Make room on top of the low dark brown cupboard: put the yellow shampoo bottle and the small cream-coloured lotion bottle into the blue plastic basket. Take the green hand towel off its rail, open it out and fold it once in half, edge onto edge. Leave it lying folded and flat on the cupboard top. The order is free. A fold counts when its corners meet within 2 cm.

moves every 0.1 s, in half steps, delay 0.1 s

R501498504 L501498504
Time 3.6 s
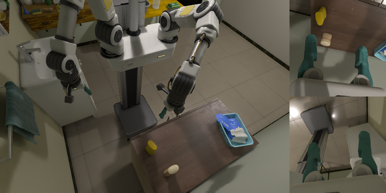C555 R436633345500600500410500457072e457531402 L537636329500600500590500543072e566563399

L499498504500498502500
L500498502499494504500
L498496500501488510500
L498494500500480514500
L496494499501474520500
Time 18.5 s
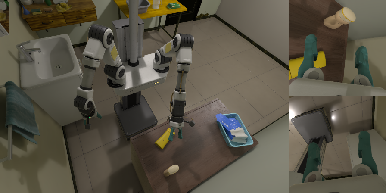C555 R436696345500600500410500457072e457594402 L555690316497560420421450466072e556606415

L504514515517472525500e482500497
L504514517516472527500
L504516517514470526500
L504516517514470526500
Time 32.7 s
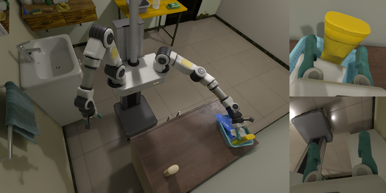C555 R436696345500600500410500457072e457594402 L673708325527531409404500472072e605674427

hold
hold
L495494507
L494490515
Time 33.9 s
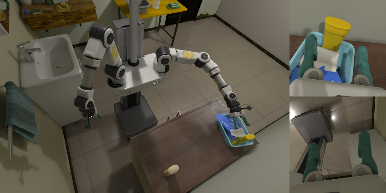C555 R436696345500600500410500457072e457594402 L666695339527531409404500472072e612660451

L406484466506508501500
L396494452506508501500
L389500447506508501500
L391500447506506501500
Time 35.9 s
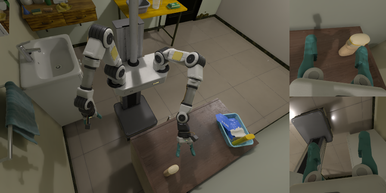C555 R436696345500600500410500457072e457594402 L564693293506547412400500493072e576627404

L439498473504504501500
L462498484
L482498495
L494498501
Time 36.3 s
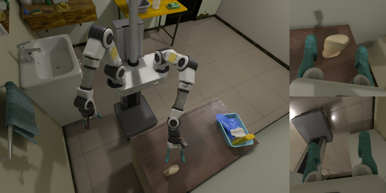C555 R436696345500600500410500457072e457594402 L551693287504550413400500496072e566628398

hold
hold
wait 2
L505500505
L507500505
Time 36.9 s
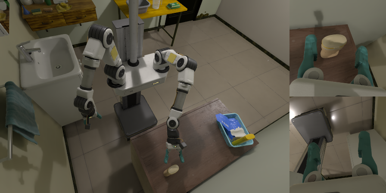C555 R436696345500600500410500457072e457594402 L550693287504550413400500496072e565628398

hold
hold
hold
L500504500
L501512494
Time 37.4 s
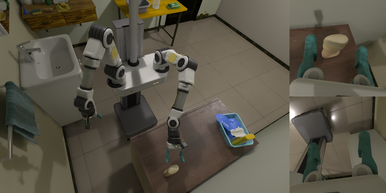C555 R436696345500600500410500457072e457594402 L551693287504550413400500496072e566628398

L500524488
L501534482
L502542476
L500546474
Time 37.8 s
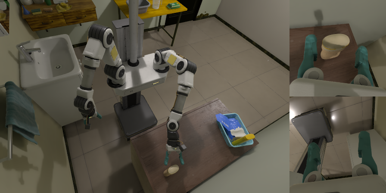C555 R436696345500600500410500457072e457594402 L551698285504550414400500496072e565632396

L500544476
L501538480
L502528484
L502522488
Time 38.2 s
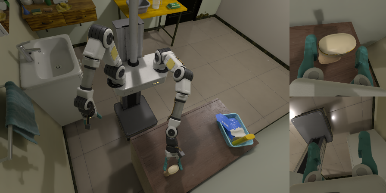C555 R436696345500600500410500457072e457594402 L551707279504550414400500496072e563642391

L501514492
L503508496
hold
L500498500
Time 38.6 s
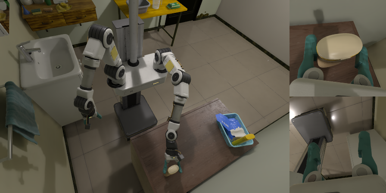C555 R436696345500600500410500457072e457594402 L551710277504550414400500496072e562647390

hold
L500498502500500502460
L499498504500500502460
L501498504500500500460
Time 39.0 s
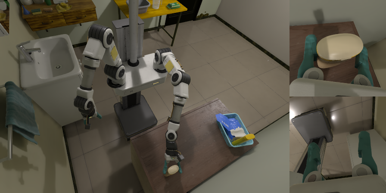C555 R436696345500600500410500457072e457594402 L551710276504550413400500496072e561647389

hold
L502498502500500500460
L500498502500500500490
L500498502500500500490
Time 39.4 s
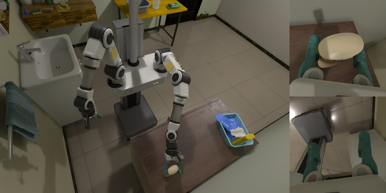C555 R436696345500600500410500457072e457594402 L551710277504550413400500496062e562647390

L499498504498500500490
L501498504498500500490
hold
hold
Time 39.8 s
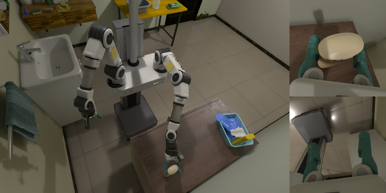C555 R436696345500600500410500457072e457594402 L551710277504550413400500496061e562647390

L502498502
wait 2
L502490502500500500500
L506480503
L517462509500496500500
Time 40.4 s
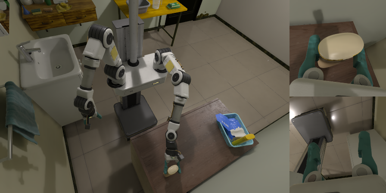C555 R436696345500600500410500457072e457594402 L551710277503550413400500496061e562647390

L534450517500490500500
L554442528500482500500e503440521
L573444537500476500500
L591452544502470500500
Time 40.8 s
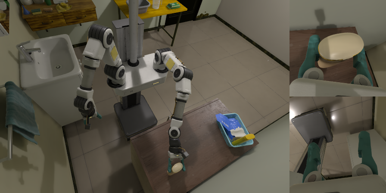C555 R436696345500600500410500457072e457594402 L555703278507550413400500492061e563639392

L604462548502466500500
L613472553500462500500
L615480555500460500500
L617484558500460500500
